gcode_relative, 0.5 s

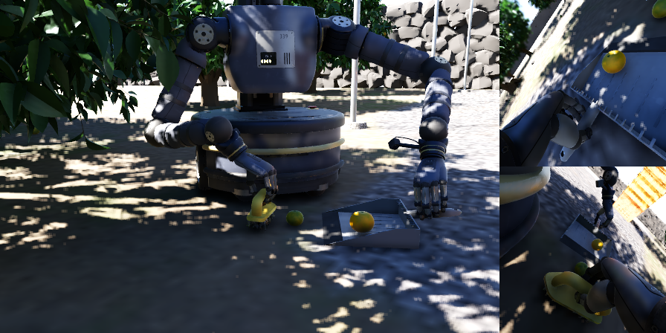R 394 -108 67, 2 5 -100, 39 92 6, 2, tips 15 36 123, 21 55 125, 4 51 124, -12 51 121, -28 63 109. L 550 278 50, 10 10 -99, -73 68 -1, 18, tips 16 -31 124, 22 -66 126, 5 -61 125, -12 -57 120, -27 -58 109. Camera 1510 -369 409, -96 19 -21, 20 98 -1

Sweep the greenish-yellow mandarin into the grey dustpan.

T1 G91 G1 X16.7 Y26.6 Z1.2 A-0.1 B0.1 C7.7 S0.0
T1 M100 (index) -0.4 -0.9 0.2
T1 M100 (little) 0.8 -1.6 0.0
T2 G91 G1 X0.0 Y0.0 Z0.0 A0.0 B0.0 C0.0 S3.4
T2 M100 (index) -0.4 0.4 -1.2
T2 M100 (little) 0.1 -1.1 0.0
